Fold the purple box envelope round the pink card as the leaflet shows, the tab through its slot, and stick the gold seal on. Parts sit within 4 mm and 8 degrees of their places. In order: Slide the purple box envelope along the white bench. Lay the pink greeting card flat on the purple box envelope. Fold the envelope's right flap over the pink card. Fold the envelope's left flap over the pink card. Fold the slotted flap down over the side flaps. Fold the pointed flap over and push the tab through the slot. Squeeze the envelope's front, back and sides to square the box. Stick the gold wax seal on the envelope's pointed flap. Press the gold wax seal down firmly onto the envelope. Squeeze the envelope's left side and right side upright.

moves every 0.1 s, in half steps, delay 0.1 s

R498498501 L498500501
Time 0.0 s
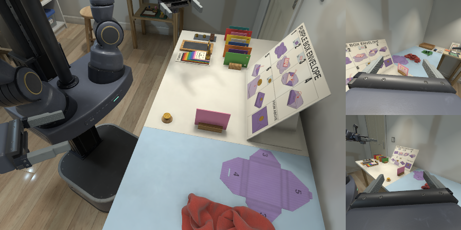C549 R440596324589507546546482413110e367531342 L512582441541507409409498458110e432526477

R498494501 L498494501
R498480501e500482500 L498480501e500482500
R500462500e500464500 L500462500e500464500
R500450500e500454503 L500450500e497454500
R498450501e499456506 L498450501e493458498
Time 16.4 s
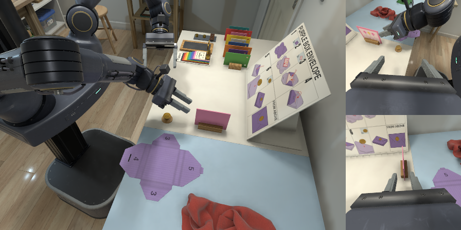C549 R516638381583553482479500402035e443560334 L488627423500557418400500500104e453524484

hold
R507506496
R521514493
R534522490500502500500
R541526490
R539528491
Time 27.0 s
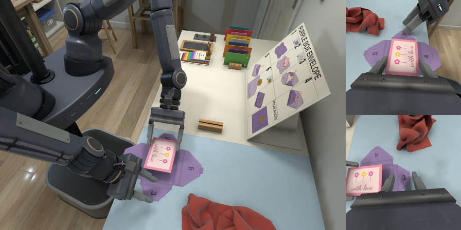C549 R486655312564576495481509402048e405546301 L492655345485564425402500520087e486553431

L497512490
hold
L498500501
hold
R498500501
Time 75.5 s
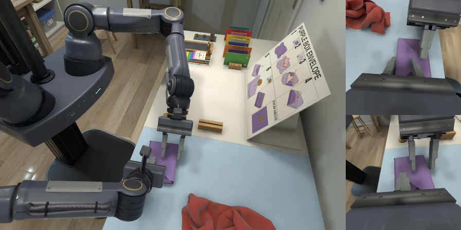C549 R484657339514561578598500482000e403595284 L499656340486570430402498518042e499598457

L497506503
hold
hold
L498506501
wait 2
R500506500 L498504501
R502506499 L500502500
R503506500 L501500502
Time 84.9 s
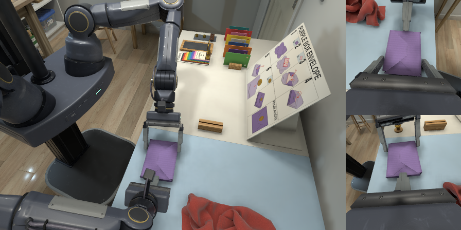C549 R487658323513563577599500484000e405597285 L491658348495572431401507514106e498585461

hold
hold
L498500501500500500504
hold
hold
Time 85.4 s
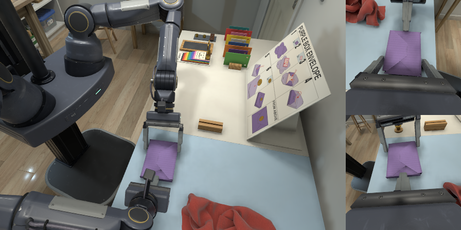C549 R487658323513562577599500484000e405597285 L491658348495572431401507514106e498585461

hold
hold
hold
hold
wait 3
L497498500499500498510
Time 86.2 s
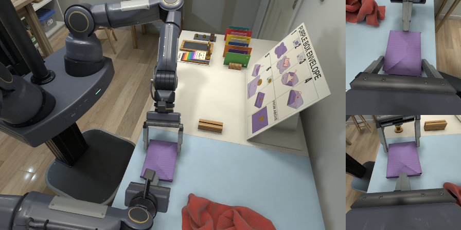C549 R487658323513562577599500484000e405597285 L491658348495572431401507514105e498586461

hold
L498498501
L498498501500500500500
hold
hold
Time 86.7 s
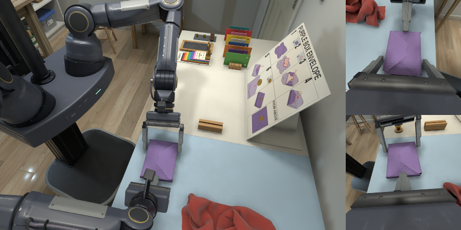C549 R487658323513562577599500484000e405597285 L491658348495572430401507514110e498585461

hold
hold
hold
L498500501
hold
hold
L498500501500500500491
L497504503
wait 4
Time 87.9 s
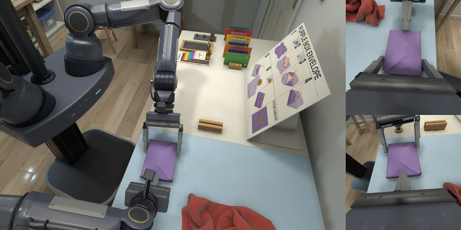C549 R487658323513562577599500484000e405597285 L491659348495572430401507514105e498586461

hold
L497498500500500500492
hold
hold
hold
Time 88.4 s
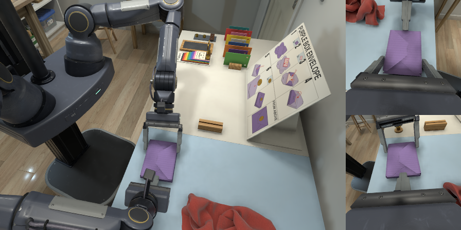C549 R487658323513562577599500484000e405597285 L491659348495572431401507514103e498585461

hold
hold
hold
hold
hold
L498500501
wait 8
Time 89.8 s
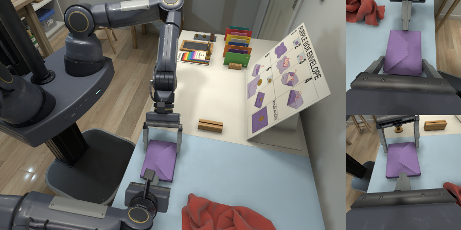C549 R487658323513562577599500484000e405597285 L491659348495572430401508514103e498585461

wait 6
L498498501500500500510
hold
hold
hold
hold
hold
L499492506
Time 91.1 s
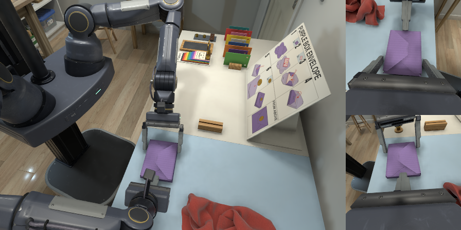C549 R487658323513562577599500484000e405597285 L491659348495572430401507514110e498585461

L501478514
L503472526497500503500
L503478539496502508500
L503488542495502509500
L502494537495502509500
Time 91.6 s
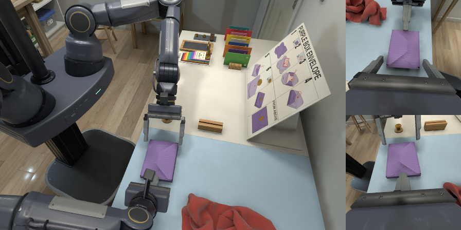C549 R487658323513562577599500484000e405597285 L492654355492570429401504515110e497585468

L502496527496502508500
hold
hold
hold
hold
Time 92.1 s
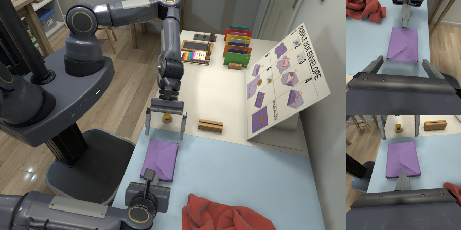C549 R487658323513562577599500484000e405597285 L493654359488568428401500516110e496590476

L499508506503500500460
L500512510504500499460
L499508508504500499460
L498502504
L498500501500500500460
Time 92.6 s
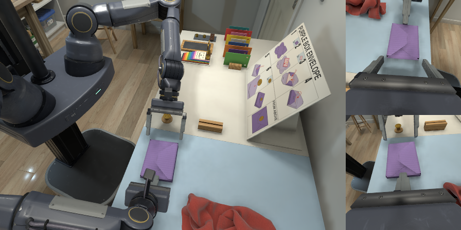C549 R487658323513562577599500484000e406597285 L493656360489570430401500516100e496590476

L500500500499500498460
L499504498500500500460
L497510497503500500460
L496510495502500499460
L495508494500500500465
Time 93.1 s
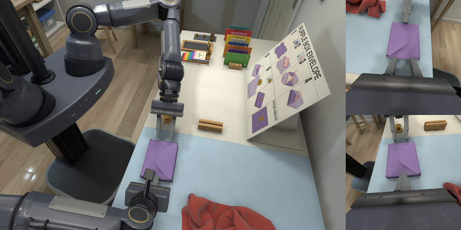C549 R487658323513562577599500484000e405597285 L493657360489571430401500516028e496590475

L496504493
L498500491
R498500504 L498498491
R497500505503500500500 L498498491
R498500507 L496500493
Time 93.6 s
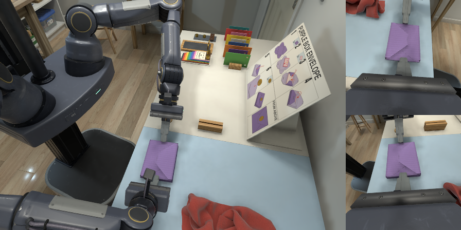C549 R487658323513562577599500484000e405597285 L492658357489571430401500516000e497591473

R498500507 L498500494
hold
hold
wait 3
R497498497 L499498506499500498540
R495494491 L500496513499500498540
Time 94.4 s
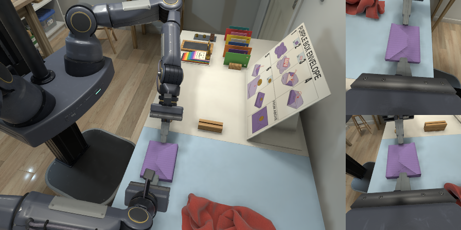C549 R487658323513562578599500484000e405597285 L492658357489571430401500516000e497591472

R494480487 L501482514500500500540
R492462484499504498500 L500464513500500500540
R484444474497516500500 L499452530500496500540
R476430465497526500500 L501446551500494500528
R474422459497534500500e427440480 L502442568500492500500
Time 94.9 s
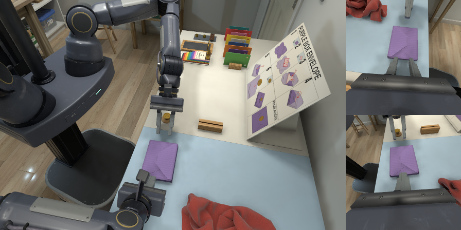C549 R485649318519562576597500476000e401592283 L493650362490571430401500514038e496586476

R475430461498532501500e430448488 L503448576500492500500
R480444467498526501500e448458494 L503468586500488500500
R488462479498518501500 L503492591500486500500
R494478489498510501500 L504504587500486500500
L504510577498488501500
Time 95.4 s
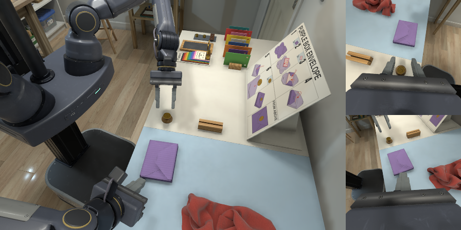C549 R480634309535564568589500454000e384577280 L494642387499571429400500502044e482575501

L503510560500490500500
L501506538500494500500
L500502518
L498500507
hold
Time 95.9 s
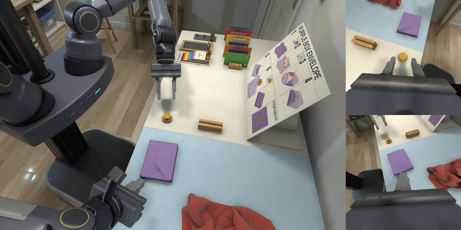C549 R480634309535564568589500454000e384577280 L495643396502570429400500497044e476575509

hold
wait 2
L500508487
L501516476
L500520469
L500522469
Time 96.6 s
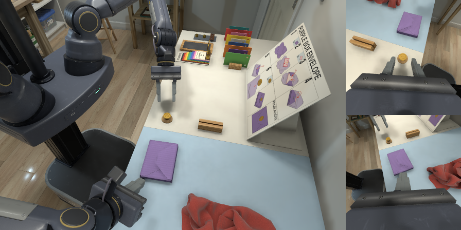C549 R480634309535564568589500454000e384577280 L495645393502571429400500497044e478576506

L499524470
L500524474
L500524482
L498524488
L498518494
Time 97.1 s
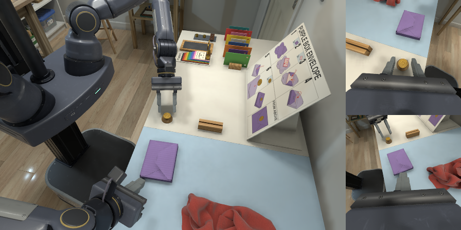C549 R480634309535564568589500454000e384577280 L495653385502571429400500497044e486577496

L499514498e506508492
Le503508497
L498502501
hold
hold
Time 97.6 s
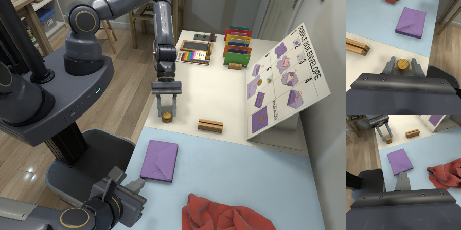C549 R480634309535564568589500454000e384577280 L495655385502571429400500497044e486578496

L498498501500500500476
hold
hold
hold
hold
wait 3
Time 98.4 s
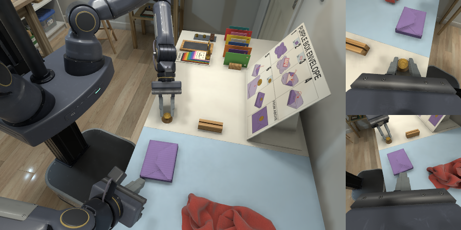C549 R480634309535564568589500454000e384577280 L495655385502571429400500497028e486578496

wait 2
L498496501
L499484498
L498470494
L497470471500498500500
L495476444
L496486420500498500500e534482418
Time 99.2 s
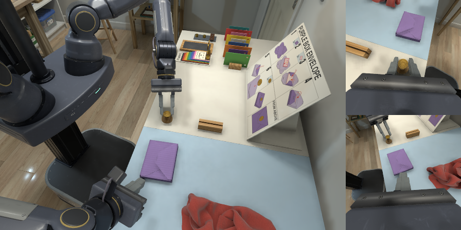C549 R480634309535564568589500454000e384577280 L495650380502571429400500496028e488573490

L496492410e534494410
L495496409499496498500e532506409
L495496409e527516413
L495496409500496500500e523522414
L494496411e517522414
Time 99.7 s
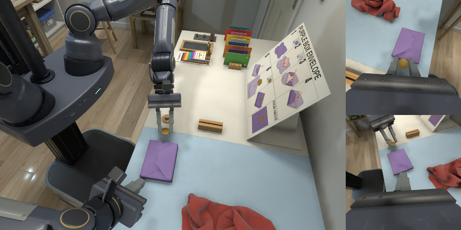C549 R480634309535564568589500454000e384577280 L494649359504570429400500495028e495574471

L495496416e512520420
L495500431499498498500e507518432
L497508456e504520458
L498520478
L499522496
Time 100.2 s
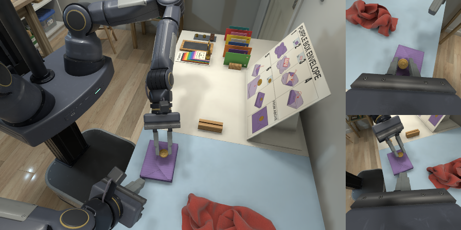C549 R480634309535564568589500454000e384577280 L493650338505570429400500493028e498580451

L497520500
hold
L500502503
hold
hold
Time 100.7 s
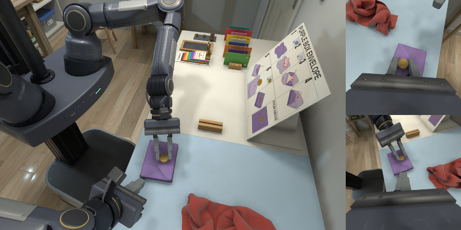C549 R480634309535564568589500454000e384577280 L493654337505570429400500493028e499582451

L497502503500496500500
L497504503500492500500
L496504501500492500500
L498504501500492500500
L498506501500492500500
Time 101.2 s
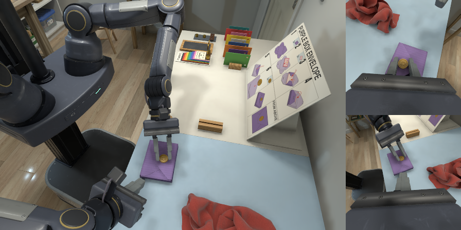C549 R480634309535564568589500454000e384577280 L493655337508570429401500488028e499584451

L497504503500494500500
L498504504500496500500
L500504503
hold
hold
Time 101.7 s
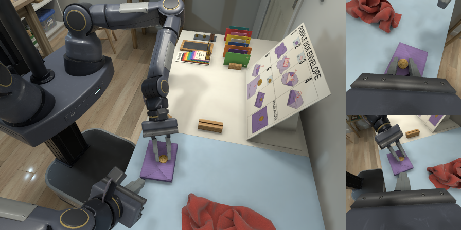C549 R480634309535564568589500454000e384577280 L493655337511570430401500484028e499586451

L498498501500500500500
hold
hold
hold
L500498503500500500516
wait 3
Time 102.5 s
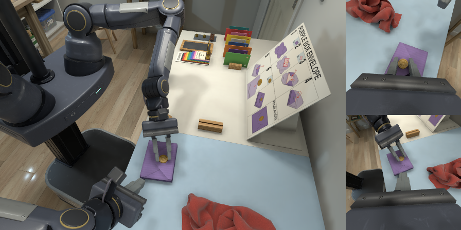C549 R480634309535564568589500454000e384577280 L493655337511570430401500484041e499586451

hold
hold
L498496501
L498492501
L494488502
L481490502
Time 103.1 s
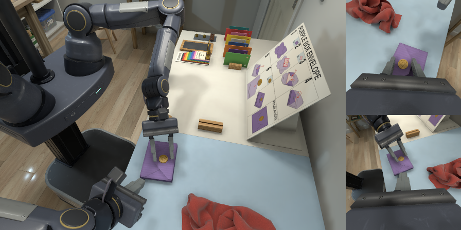C549 R480634309535564568589500454000e384577280 L493654337511570430401500484044e499585451

L472494500
L467500498
L470502499
L484506500
L494510502
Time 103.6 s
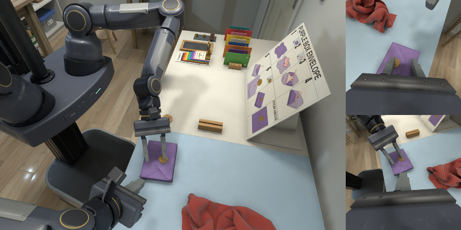C549 R480634309535564568589500454000e384577280 L486654337511570430401500484044e499587450

L500514503
L500516503
L500514503503498500500
hold
hold
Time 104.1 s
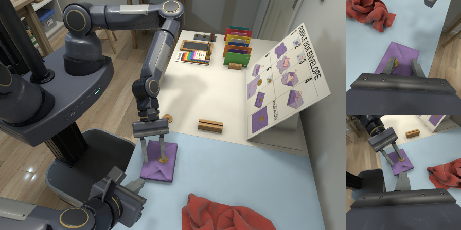C549 R480634309535564568589500454000e384577280 L486655337512570430401501484044e499589449

hold
hold
hold
hold
hold
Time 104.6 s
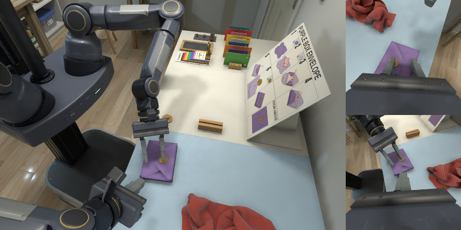C549 R480634309535564568589500454000e384577280 L486655336512570430401501484044e499589449

hold
hold
hold
hold
hold
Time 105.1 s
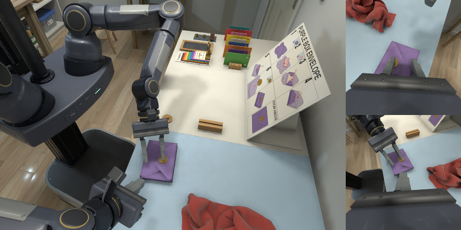C549 R480634309535564568589500454000e384577280 L486655336512570430401501484044e499589449

hold
hold
hold
hold
hold
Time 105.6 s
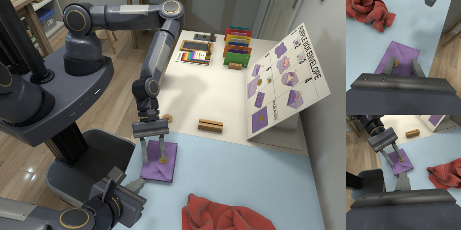C549 R480634309535564568589500454000e384577280 L486655336512570430401501484044e499589449

hold
hold
hold
hold
hold
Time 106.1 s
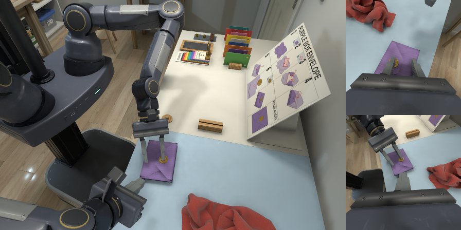C549 R480634309535564568589500454000e384577280 L486655336512570430401501484044e499589449

hold
hold
hold
hold
hold
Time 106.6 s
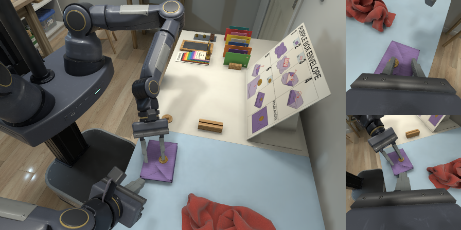C549 R480634309535564568589500454000e384577280 L486655336512570430401501484044e499589449

hold
hold
hold
hold
hold
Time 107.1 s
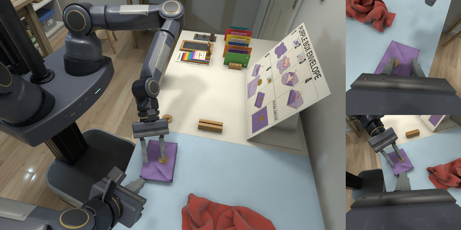C549 R480634309535564568589500454000e384577280 L486655336512570430401501484044e499589449

hold
hold
hold
hold
hold
